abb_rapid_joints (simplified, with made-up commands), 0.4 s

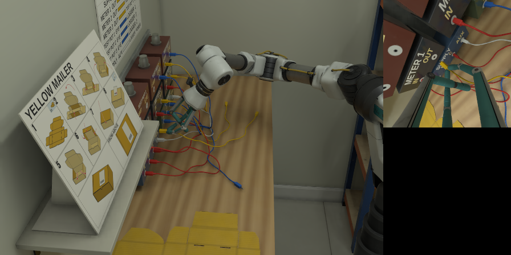R joints 66 67 -38 107 -126 91 49, 648 -415 165, 57 -24 -79, -73 30 -62, 33, tips 0 53 154, 7 5 199, -6 5 199. Torso joints 260. Base. Camera 891 945 1038, -20 -82 -53, -97 25 -3
MoveAbsJ [65.7,67.2,-38.5,107.1,-126.1,90.9,48.7], v10, fine, tool0;
g_MoveTo 33.4;
Set_thumb [0.0,52.9,154.4];
Set_index [7.1,4.9,198.9];
Set_middle [-6.3,4.5,198.8];
Set_torso [260.3];
Set_base [0.0,0.0,0.0];

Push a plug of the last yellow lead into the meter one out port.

MoveAbsJ [66.7,65.2,-38.9,102.8,-127.3,89.9,45.9], v60, fine, tool0;
g_MoveTo 36.3;
Set_thumb [0.0,53.4,154.7];
Set_index [-8.8,2.8,193.3];
Set_middle [11.4,1.7,192.1];
